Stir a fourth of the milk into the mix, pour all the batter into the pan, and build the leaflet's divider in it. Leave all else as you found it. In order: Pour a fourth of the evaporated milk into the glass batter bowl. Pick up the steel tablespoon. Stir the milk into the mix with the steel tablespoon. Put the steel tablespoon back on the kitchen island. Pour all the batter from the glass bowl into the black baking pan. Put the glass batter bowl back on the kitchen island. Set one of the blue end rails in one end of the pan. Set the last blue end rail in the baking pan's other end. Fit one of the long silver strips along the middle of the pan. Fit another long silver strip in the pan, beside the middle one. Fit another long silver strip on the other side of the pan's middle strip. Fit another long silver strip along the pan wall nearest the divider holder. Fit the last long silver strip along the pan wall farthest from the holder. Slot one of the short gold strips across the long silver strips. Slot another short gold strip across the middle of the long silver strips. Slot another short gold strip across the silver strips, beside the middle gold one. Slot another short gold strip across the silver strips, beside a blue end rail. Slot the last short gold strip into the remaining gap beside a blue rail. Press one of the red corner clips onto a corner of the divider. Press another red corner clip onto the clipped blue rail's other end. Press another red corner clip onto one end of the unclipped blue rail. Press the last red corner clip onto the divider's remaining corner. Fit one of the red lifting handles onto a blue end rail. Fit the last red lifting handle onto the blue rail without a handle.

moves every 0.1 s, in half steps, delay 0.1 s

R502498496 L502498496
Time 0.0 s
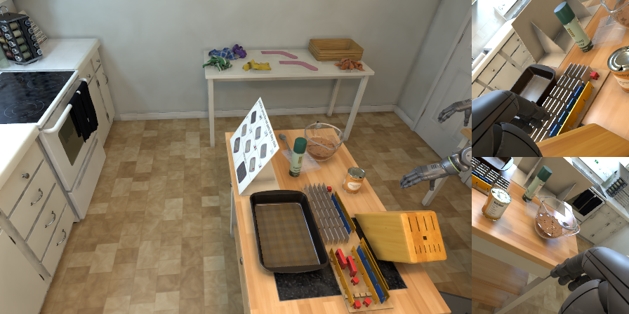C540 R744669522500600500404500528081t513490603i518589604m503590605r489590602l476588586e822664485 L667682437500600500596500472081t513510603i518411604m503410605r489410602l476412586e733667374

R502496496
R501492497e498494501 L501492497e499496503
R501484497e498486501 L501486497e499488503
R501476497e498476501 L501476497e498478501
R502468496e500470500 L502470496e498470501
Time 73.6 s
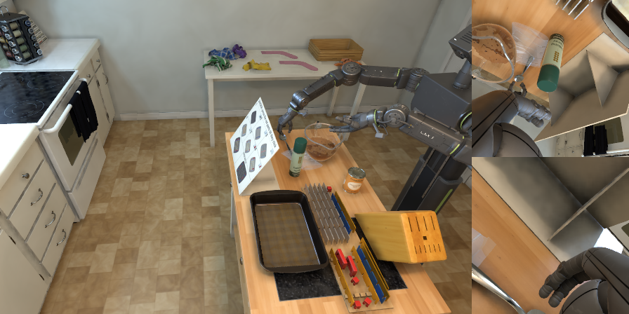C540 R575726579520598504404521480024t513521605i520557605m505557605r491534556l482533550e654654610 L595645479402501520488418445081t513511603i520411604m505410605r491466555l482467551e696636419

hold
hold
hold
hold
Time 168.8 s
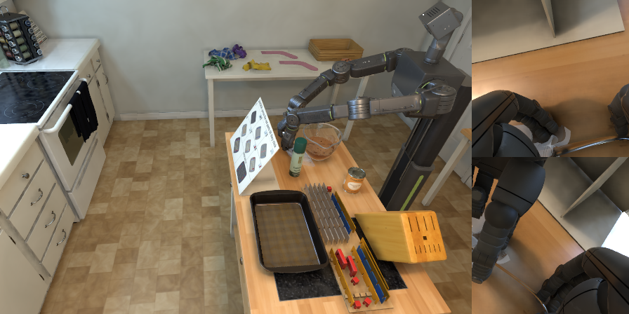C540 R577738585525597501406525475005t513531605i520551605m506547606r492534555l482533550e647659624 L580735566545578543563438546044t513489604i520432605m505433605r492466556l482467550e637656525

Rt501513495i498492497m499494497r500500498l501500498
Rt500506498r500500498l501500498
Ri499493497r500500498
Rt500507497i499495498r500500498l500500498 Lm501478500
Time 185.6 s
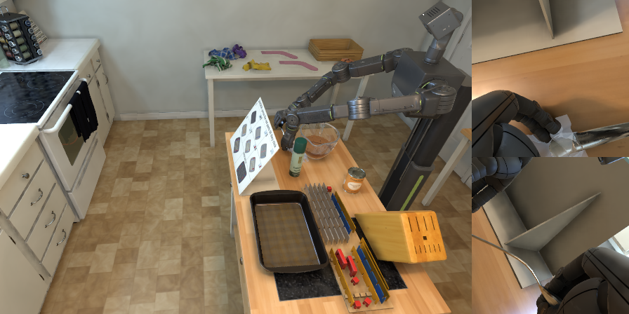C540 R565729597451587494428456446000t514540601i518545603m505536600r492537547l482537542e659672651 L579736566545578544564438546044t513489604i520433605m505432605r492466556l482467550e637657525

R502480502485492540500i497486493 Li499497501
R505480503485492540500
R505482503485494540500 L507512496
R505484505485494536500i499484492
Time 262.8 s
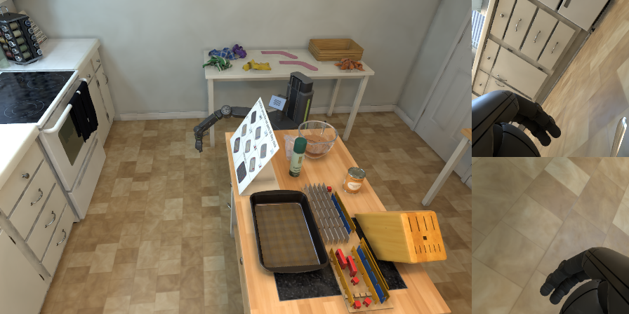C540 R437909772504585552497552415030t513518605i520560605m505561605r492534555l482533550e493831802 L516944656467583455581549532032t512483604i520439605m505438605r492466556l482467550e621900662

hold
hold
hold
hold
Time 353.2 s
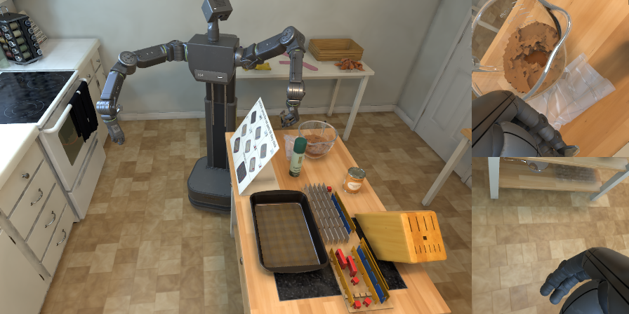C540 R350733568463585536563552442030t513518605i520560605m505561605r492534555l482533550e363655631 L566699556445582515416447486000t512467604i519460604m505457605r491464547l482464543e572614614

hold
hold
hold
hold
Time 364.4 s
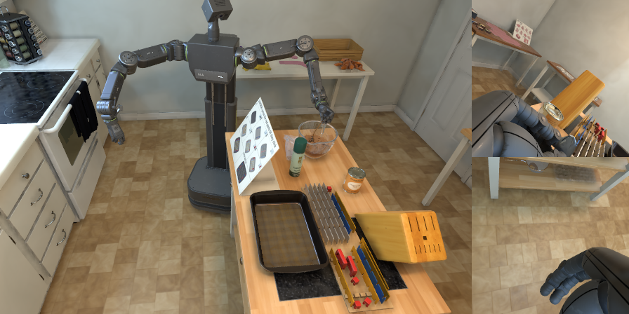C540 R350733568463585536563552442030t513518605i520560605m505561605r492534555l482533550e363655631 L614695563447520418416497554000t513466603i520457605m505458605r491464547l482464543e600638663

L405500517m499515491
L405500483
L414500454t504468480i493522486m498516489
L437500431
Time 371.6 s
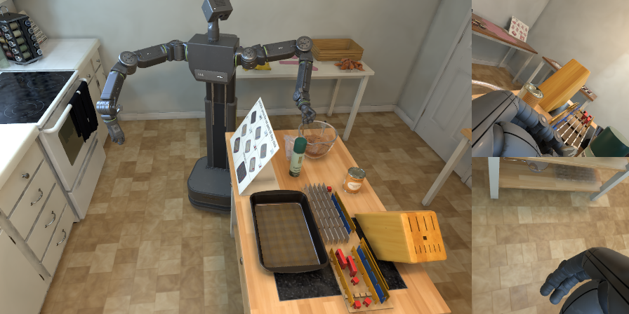C540 R350733568463585536563552442030t513518605i520560605m505561605r492534555l482533550e363655631 L591695560446520418416497554000t511467603i519460604m505457605r491464547l482464543e600641667

hold
hold
hold
hold
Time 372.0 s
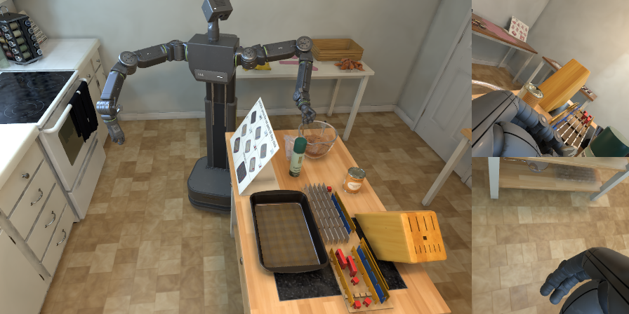C540 R350733568463585536563552442030t513518605i520560605m505561605r492534555l482533550e363655631 L591695560446520418416497554000t511467603i519460604m505457605r491464547l482464543e600641667

hold
hold
hold
L508496472504500500500
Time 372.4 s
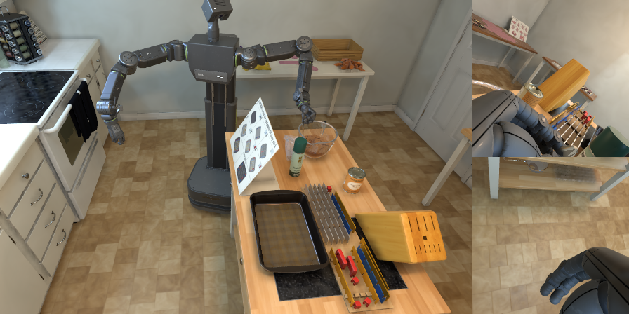C540 R350733568463585536563552442030t513518605i520560605m505561605r492534555l482533550e363655631 L591695560446520418416497554000t511467603i519460604m505457605r491464547l482464543e600641667

L521496443512498500500
L542498420515498498500t511466479m499516489
L562500419517498499500
L579502441517496499500
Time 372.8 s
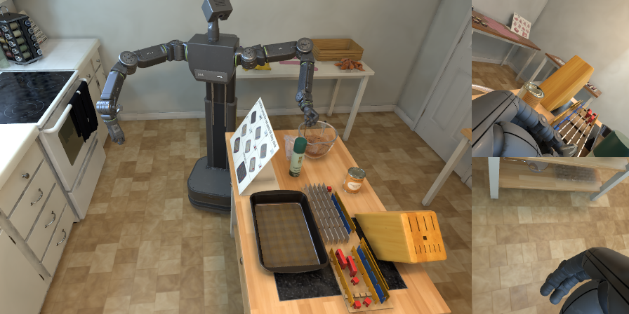C540 R350733568463585536563552442030t513518605i520560605m505561605r492534555l482533550e363655631 L595695553447525419416494554000t512468604i519459604m505458604r491464547l482464543e601643662

L586502471515496498500t508465478m499512492
L577502508515496498500
L563504535515496498500i493524484m499510494
L536506553518496497500
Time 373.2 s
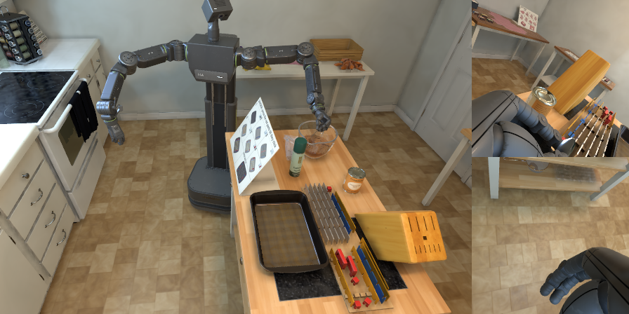C540 R350733568463585536563552442030t513518605i520560605m505561605r492534555l482533550e363655631 L608696545447533422415490552000t515468604i519458605m505461603r491464547l482464543e601647658

L505506560517496496500
L475504560t504465478
L450500554
L432498533503500499500
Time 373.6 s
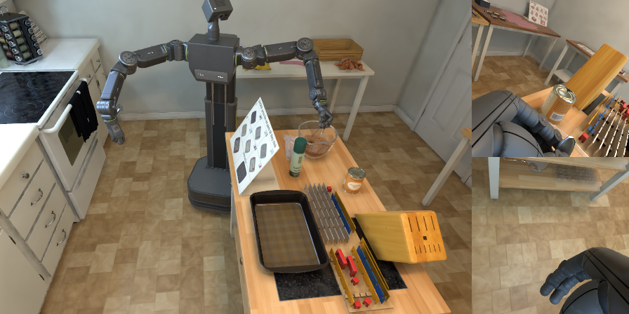C540 R350733568463585536563552442030t513518605i520560605m505561605r492534555l482533550e363655631 L611698554450541424414486549000t516468604i520459605m505460604r491464547l482464543e600640663

L423502511
L426506480
L439508455t504465478m498513491
L463506435
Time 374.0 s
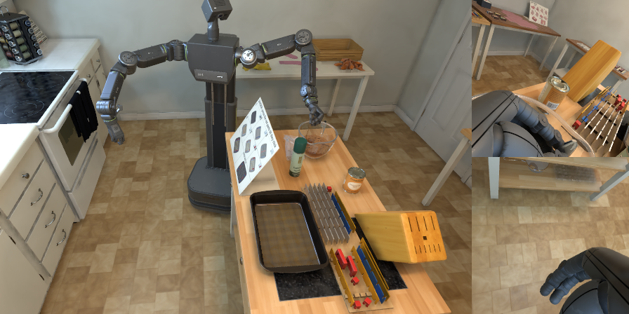C540 R350733569463585536563552442030t513518605i520560605m505561605r492534555l482533550e363655631 L599697557451542424414487549000t515468604i520459604m505459604r491464547l482464543e598630659

L490504425
L522500431
L544496445i493522485m499512493
L564494469
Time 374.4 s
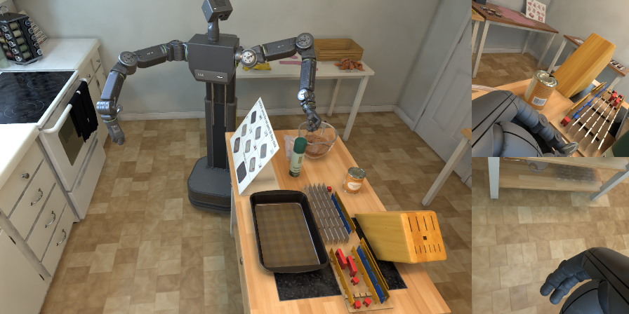C540 R350733568463585536563552442030t513518605i520560605m505561605r492534555l482533550e363655631 L596698545450543425414486549000t514468604i519459604m505459603r491464547l482464543e598632649

L574494491m499510495
L572496524
L561498550t503464478i493524484m500508496
L535500569
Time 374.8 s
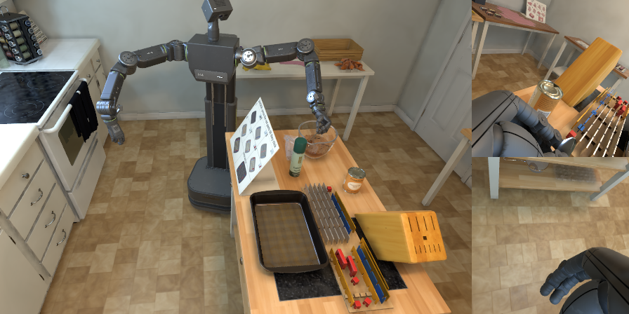C540 R350733568463585536563552442030t513518605i520560605m505561605r492534555l482533550e363655631 L607698542450542425414485549000t515468604i520458605m505461603r491464547l482464543e600640651

L510502579e501510574
L477502575
L452500562
L432498538t502465478m500509493
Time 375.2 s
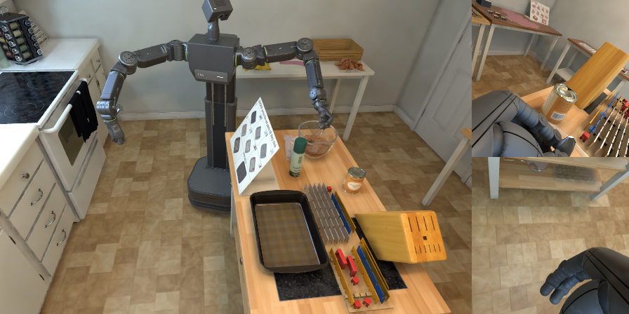C540 R350733568463585536563552442030t513518605i520560605m505561605r492534555l482533550e363655631 L611698554450542424414486549000t515468604i519458605m504460604r491464547l482464543e600642663

L421500510
L424506479m500512492
L439508455
L465508436
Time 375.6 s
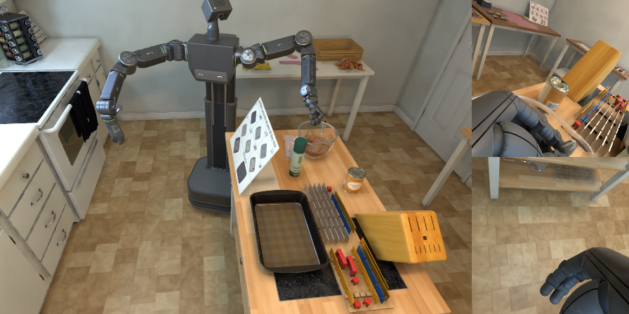C540 R350733569463585536563552442030t513518605i520560605m505561605r492534555l482533550e363655631 L599697557450542424414487549000t514467604i519459604m504458604r491464547l482464543e598632661

L489504427
L520500430
L544498445
L564498469
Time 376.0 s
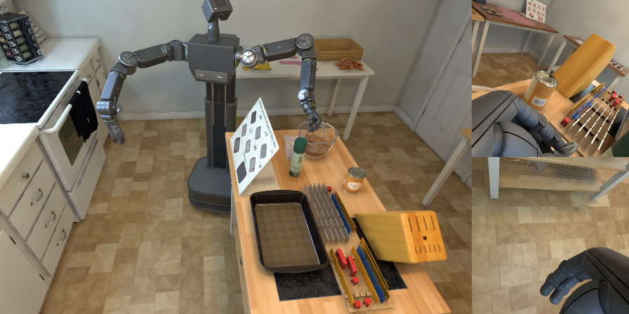C540 R350733568463585536563552442030t513518605i520560605m505561605r492534555l482533550e363655631 L596698545450543425414486549000t513467603i519459604m504458604r491464547l482464543e598634651

L572496493
L571496523t503465479m500510494
L561498550498498499500
L535500569
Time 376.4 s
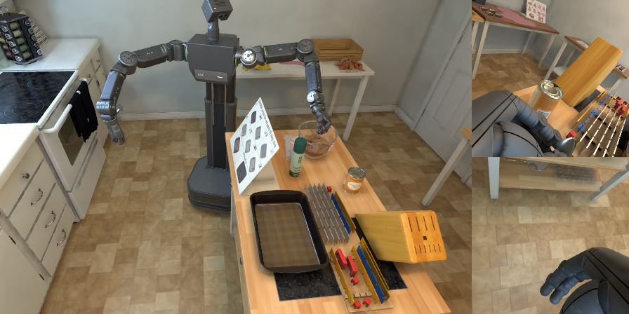C540 R350733568463585536563552442030t513518605i520560605m505561605r492534555l482533550e363655631 L607698542450542425414485549000t514467604i519458605m504460603r491464547l482464543e600641652

L510502579
L477500575t501465478m500509494
L452500562
L432498538
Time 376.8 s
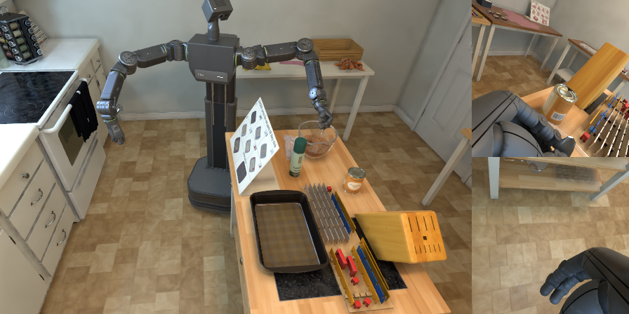C540 R350733568463585536563552442030t513518605i520560605m505561605r492534555l482533550e363655631 L611698554450542424414486548000t514467604i519458605m504459604r491464547l482464543e600642663

L421502510
L426506480t501466479m500512492
L439508455
L463508435
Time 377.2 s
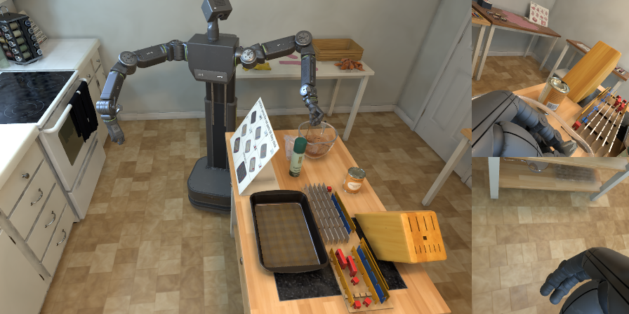C540 R350733569463585536563552442030t513518605i520560605m505561605r492534555l482533550e363655631 L599697557451542424413487548000t513467604i519459604m504458605r491464547l482464543e598633661

L490506425
L520500430e503522443
L544498445
L564496469
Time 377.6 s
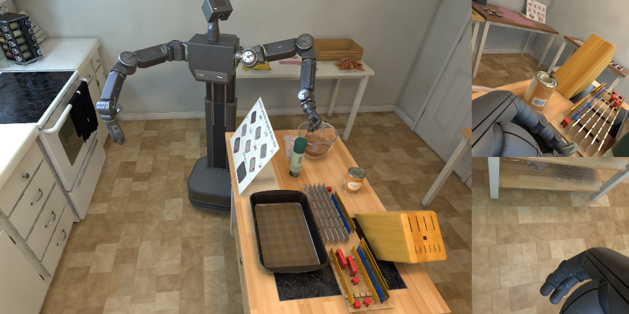C540 R350733568463585536563552442030t513518605i520560605m505561605r492534555l482533550e363655631 L596698545450542424414486549000t512467603i519459605m506458604r491464547l482464543e598634651

L572496493m498511494
L571498523
L561498550
L535500569
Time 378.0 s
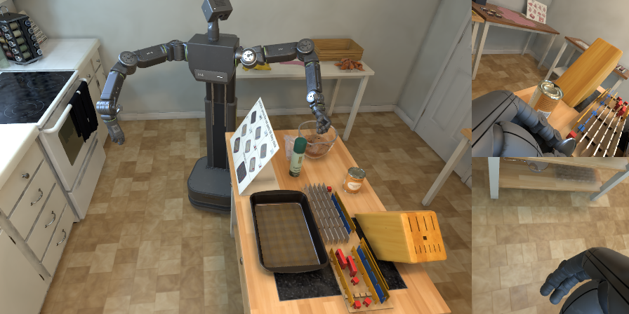C540 R350733568463585536563552442030t513518605i520560605m505561605r492534555l482533550e363655631 L607698542450542424414486549000t514467604i519458605m506459604r491464547l482464543e600640651

L510500579
L477500575
L452500562
L432500538
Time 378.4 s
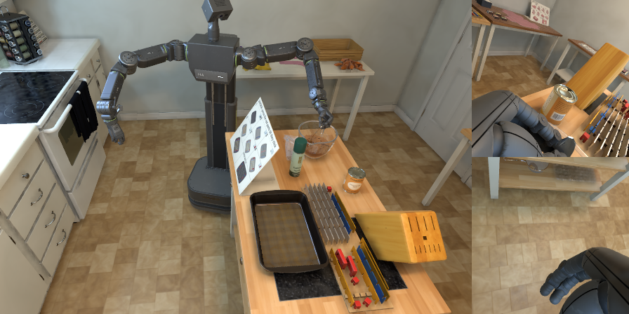C540 R350733568463585536563552442030t513518605i520560605m505561605r492534555l482533550e363655631 L611698554451542424414486548000t514467604i519458605m507459605r491464547l482464543e600641663

L421504510
L425506477m497512492
L440510453
L465508436t502466479i493522485m497513491
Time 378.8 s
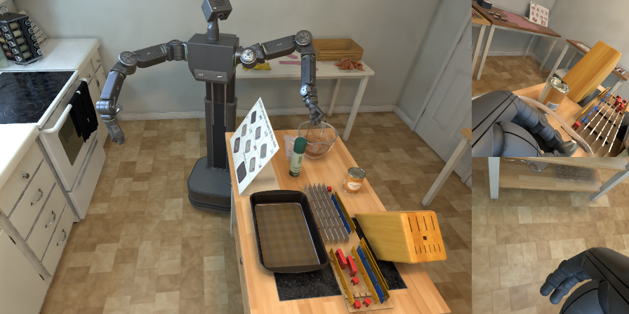C540 R350733569463585536563552442030t513518605i520560605m505561605r492534555l482533550e363655631 L599697557451542424414487548000t513467604i519459604m507458605r491464547l482464543e598632661

L489506427502502501500
L519502432
L544500445
L564498469
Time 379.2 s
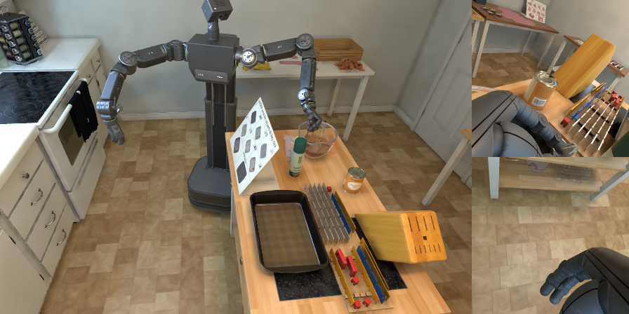C540 R350733568463585536563552442030t513518605i520560605m505561605r492534555l482533550e363655631 L596698545450542425414486549000t511467603i519459604m505458604r491464547l482464543e598634651

L572496493i493523485m499511494
L571496523
L560498544
L539500540498498499500
